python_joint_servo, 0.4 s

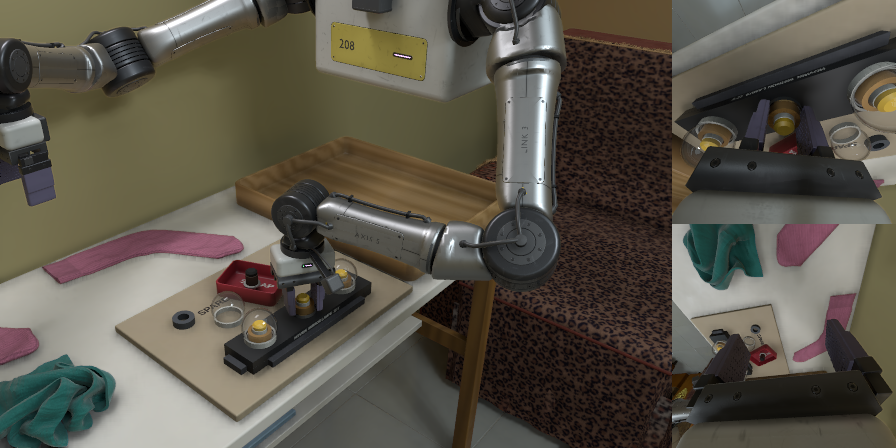R joints 66 25 -53 71 60 -106 34, 646 -214 282, 0 0 -100, 0 -100 0, 94. L joints 37 28 -74 111 43 -94 134, 365 76 59, 0 0 -100, 86 -51 0, 35. Torso joints 442. Base. Camera 990 679 683, -67 -57 -48, -65 76 1
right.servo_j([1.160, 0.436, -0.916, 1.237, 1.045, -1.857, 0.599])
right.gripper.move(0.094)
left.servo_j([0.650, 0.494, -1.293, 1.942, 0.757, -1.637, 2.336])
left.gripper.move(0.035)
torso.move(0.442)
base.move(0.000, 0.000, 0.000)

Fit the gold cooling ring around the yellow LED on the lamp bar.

right.servo_j([1.161, 0.436, -0.916, 1.238, 1.046, -1.859, 0.599])
left.servo_j([0.652, 0.489, -1.289, 1.937, 0.762, -1.648, 2.342])
left.gripper.move(0.048)
torso.move(0.441)
